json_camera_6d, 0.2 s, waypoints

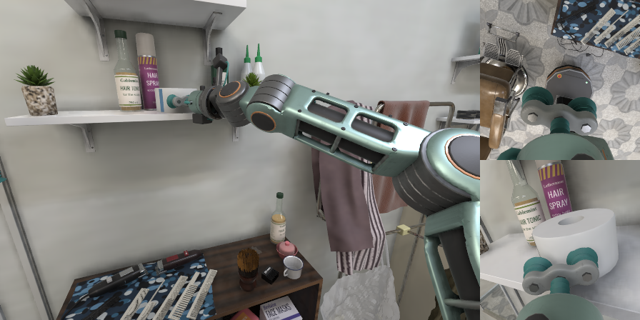R -147 -147 538, -75 -20 63, 66 -22 72, 0. L -404 36 322, 0 96 29, 94 -10 33, 40. Camera 1497, 0 -96 -29
{"right": {"position": [-0.147, -0.147, 0.538], "rotation": [0.007, -0.954, -0.299, 0.658, -0.221, 0.720], "gripper": 0.000}, "left": {"position": [-0.404, 0.036, 0.322], "rotation": [-0.340, -0.271, 0.901, 0.940, -0.098, 0.326], "gripper": 0.040}}

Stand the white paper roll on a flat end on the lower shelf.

{"right": {"position": [-0.147, -0.145, 0.538], "rotation": [0.008, -0.959, -0.283, 0.651, -0.210, 0.729], "gripper": 0.000}, "left": {"position": [-0.404, 0.036, 0.322], "rotation": [-0.340, -0.270, 0.901, 0.940, -0.098, 0.326], "gripper": 0.040}}
